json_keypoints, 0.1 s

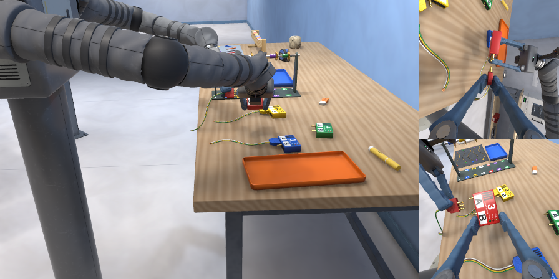R 620 137 897, 8 77 -63, 99 -10 0, 50. L 531 201 923, 26 -81 -53, -5 -56 83, 9. Camera 490 -1011 1308, -1 91 -42, 100 0 -3
{"right": {"points": [610.2, 44.5, 972.6, 585.4, 140.8, 896.9, 654.7, 133.5, 896.9]}, "left": {"points": [499.9, 297.9, 986.7, 530.2, 192.8, 935.4, 531.6, 208.8, 911.5]}}

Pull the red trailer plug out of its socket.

{"right": {"points": [612.6, 32.2, 976.9, 592.9, 123.7, 896.3, 651.7, 117.6, 896.5]}, "left": {"points": [507.5, 294.3, 977.0, 537.9, 194.5, 917.0, 538.2, 206.2, 900.8]}}
